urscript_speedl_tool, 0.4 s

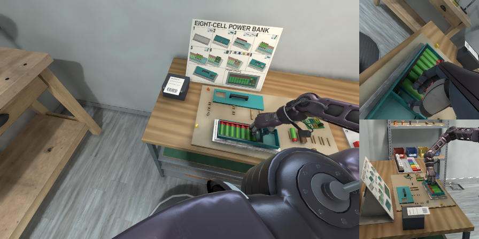R 327 548 294, 13 99 -3, -97 13 21, 19, tips 13 23 104, 20 54 105, 6 55 105, -8 33 56, -18 33 50. Base. Camera 609, 0 83 55, 100 0 0

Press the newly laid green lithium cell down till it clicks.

speedl(in_tool([-0.015, -0.053, -0.058, -0.07, 0.09, 0.84]), a=5)
rq_move(190)
set_thumb([-0.001, -0.003, 0.000])
set_index([-0.002, -0.005, -0.002])
set_middle([-0.001, 0.000, -0.003])
set_ring([0.000, 0.000, 0.000])
set_little([0.000, 0.000, 0.000])
set_base([0.000, 0.000, 0.000])
